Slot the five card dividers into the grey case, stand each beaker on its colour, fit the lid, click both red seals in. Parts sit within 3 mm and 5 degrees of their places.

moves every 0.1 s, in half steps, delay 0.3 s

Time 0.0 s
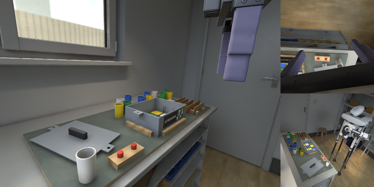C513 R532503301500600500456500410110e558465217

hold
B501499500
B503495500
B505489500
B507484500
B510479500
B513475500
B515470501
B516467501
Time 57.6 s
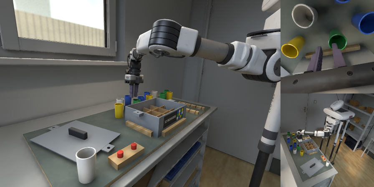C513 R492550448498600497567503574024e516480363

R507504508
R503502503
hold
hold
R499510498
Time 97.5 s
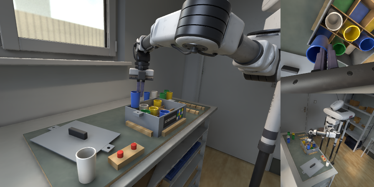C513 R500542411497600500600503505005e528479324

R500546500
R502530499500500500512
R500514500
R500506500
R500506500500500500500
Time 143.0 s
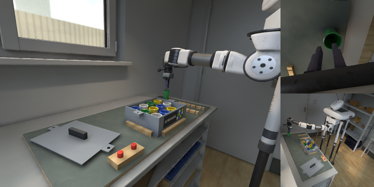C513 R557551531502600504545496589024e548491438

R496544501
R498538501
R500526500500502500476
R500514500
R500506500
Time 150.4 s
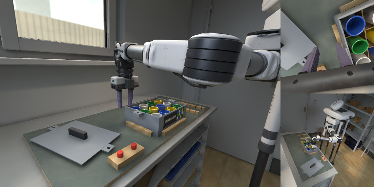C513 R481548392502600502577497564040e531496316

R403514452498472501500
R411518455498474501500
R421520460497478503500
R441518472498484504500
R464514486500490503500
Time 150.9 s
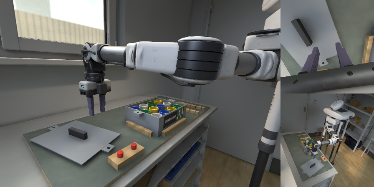C513 R455551378502600501558498582040e526497324

R485508495
hold
hold
R500500503
R500502503
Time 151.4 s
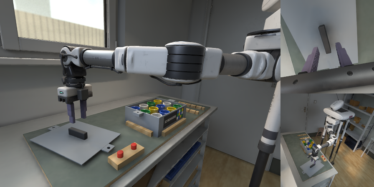C513 R441555371501600501546499589040e522498332

R500510500
R499520498500498500500
R496536495
R495550497500498500500
R497550497
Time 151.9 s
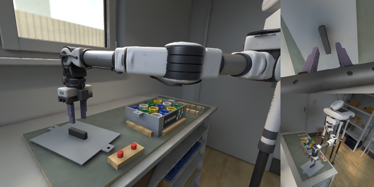C513 R441556372500600500546500589040e522499332

R500542500
R500530500
R500522500
hold
R500502500
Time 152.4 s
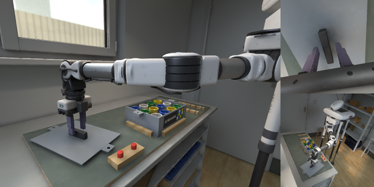C513 R440568371500600500545499589040e522504332

R500500500500500500460
hold
R500502500
hold
hold
hold
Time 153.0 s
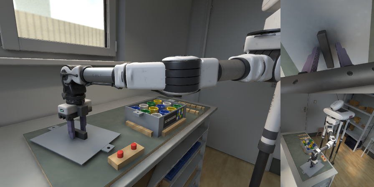C513 R440571371500600500545499589040e522506333

hold
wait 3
R500486500
R500470500
R500442500
R505418503500498500500
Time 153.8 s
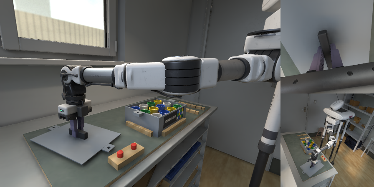C513 R440571371500600500545499589017e522506333

R516404510500492500500
R531404518500484500500
R552420529500476500500e516468470
R567440540500470500500e518480466
R576466545500466500500
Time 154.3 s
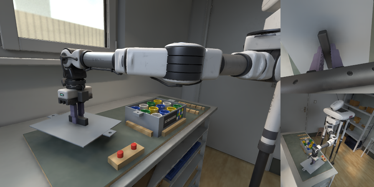C513 R442554372500600500543500590017e523497331

R580482547500464500500
R582496548500464497500
R579498548502464499500
R580500547502464499500
R582500545502464499500
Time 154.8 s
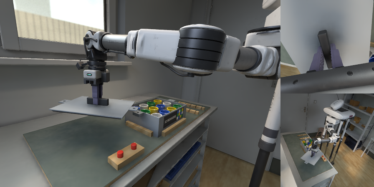C513 R460541382499600500515500599017e527492322

R582500548502464499500
R580500550500464500500
R579500548499464498500
R580498547500464497500
R580498547502464499500
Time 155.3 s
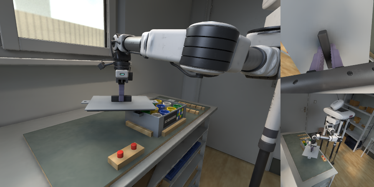C513 R482540394500600500481499598017e530492318

R580500547500464500500
R580504547500464500500
R579506548502466499500
R575512544502468499500
R567518537500470500500
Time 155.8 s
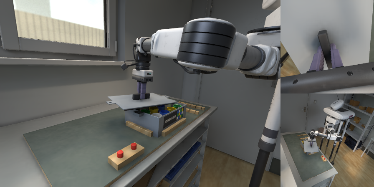C513 R503540407500600500449500586017e529490320

R545520527500478500500
R524518516500490497500
R510512505500496497500
hold
hold
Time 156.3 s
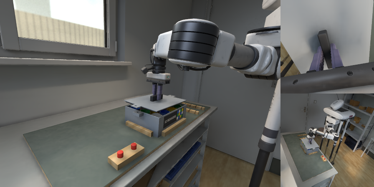C513 R522545417500600500427500568017e525489327

hold
hold
R499502498
R499504498
R500506500
R500508500
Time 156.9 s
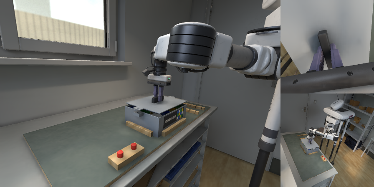C513 R523546418501600500426501567017e525490327

R500508500
R500508500
R500508500
R500506500
R500506500
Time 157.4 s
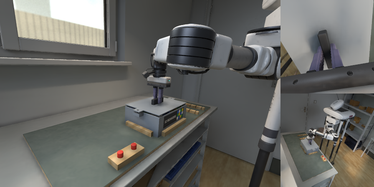C513 R523549418501600500426501567017e525491327

R502508499
R502512499500500500500
R500514500
R500500500
hold
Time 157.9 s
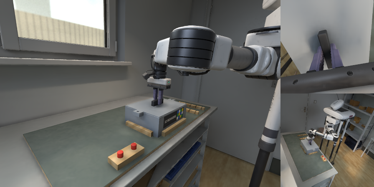C513 R523550418501600500426500567017e525492327

hold
hold
hold
hold
R500500500500500500517
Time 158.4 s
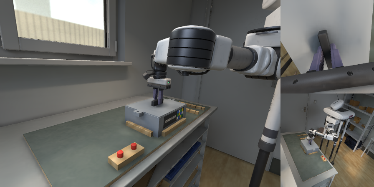C513 R523550418501600500426500567017e525491327

hold
hold
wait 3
R500494500
R500480500
R496460493
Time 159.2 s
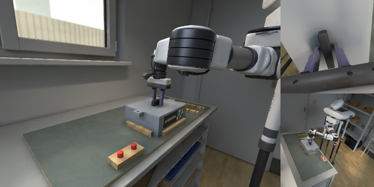C513 R523550418501600500426500567034e525491327

R493440482
R483442459
R472466429
R464492410e551510424
R462512401e556522425
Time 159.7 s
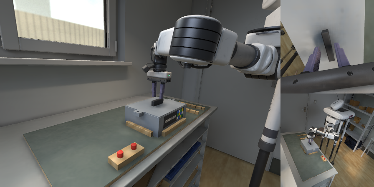C513 R522540415500600501426500567034e526487325

R460524399e559524430
R460530402e560526435
R461532404
R461530404
R460530402
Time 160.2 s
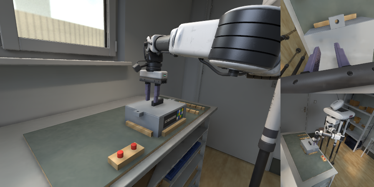C513 R511541390501600501426500567034e540489306

R461532404
R464538407
R466540415
R473538436
R486530462
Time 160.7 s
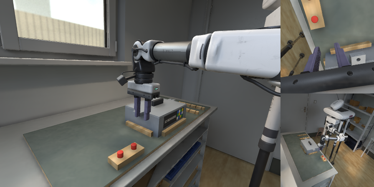C513 R501550364501600501426500567034e555495293

R493520482
hold
R500502500
hold
hold
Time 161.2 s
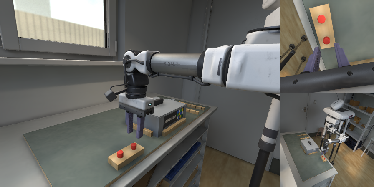C513 R496558352500600501426500567034e561499289

R500510500
R499522498e497516503
R497536497e501528502
R497544497e500524503
R500538497e501516502
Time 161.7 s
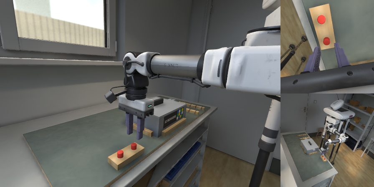C513 R496559352500600501426500567034e561499289

R502528499
R500512500
R500504500
hold
R500500500500500500466
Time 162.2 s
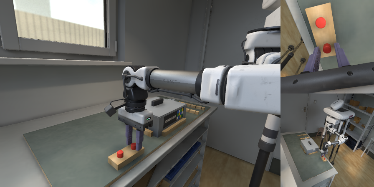C513 R496569351500600501426500567034e562505290

hold
R500502500
hold
hold
hold
hold
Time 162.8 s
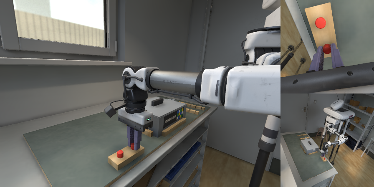C513 R495569351500600501426500567018e562505290

hold
R500490500
R500474500
R500450503
R501430510
R502422533
R503428558
R504444578
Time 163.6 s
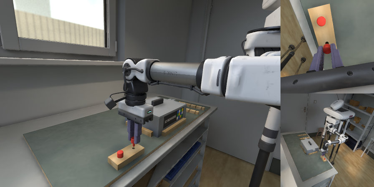C513 R495561352500600501426500567017e562502289

R505458588
R505468594
R506472595e440486550
R506482590e442494553
R504492578500500500500
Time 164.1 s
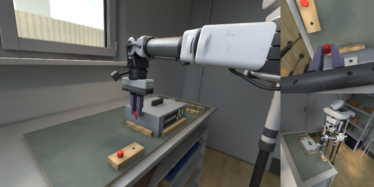C513 R497545370500600500426500567017e551493296

R503506553
R502516527
R501512510
hold
hold
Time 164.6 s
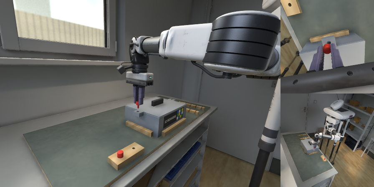C513 R498543390501600500426501567017e538490308

hold
R499504498
R497506500
R497508500
R500510500
R500512500
R500510500
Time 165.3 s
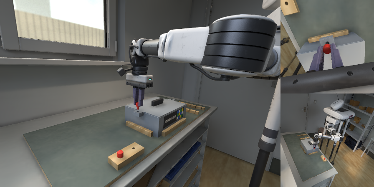C513 R498545390500600500426500567017e537492309

R500510500
R500510500
R500512500
R500514500
R500516500
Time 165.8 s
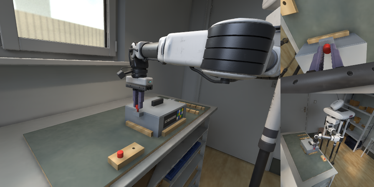C513 R498547390500600500426500567017e537493309

R497518500
R497516500
R497520500
R497524500
R497528500
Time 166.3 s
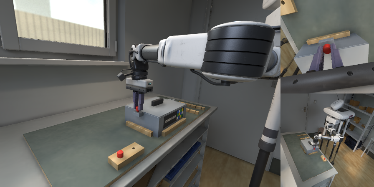C513 R498549390501600500426500567017e537494309

R497532500
R497532500
hold
hold
R497522500
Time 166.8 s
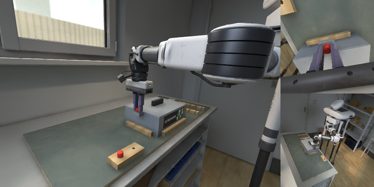C513 R498551390500600500426500567017e537495309

R497514500
R497506500
R497498500
hold
hold
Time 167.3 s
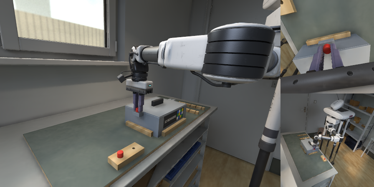C513 R498551390500600500426500567017e537494309

R500500500
hold
hold
hold
R500500500500500500513
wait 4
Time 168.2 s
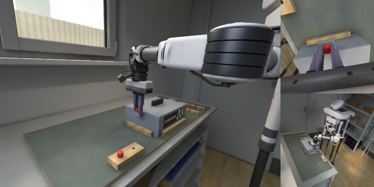C513 R498551390501600500426500567017e537494309

R500488500
R499472498
R494458484500502500500
R491452465500504500504
R485470437500506500500
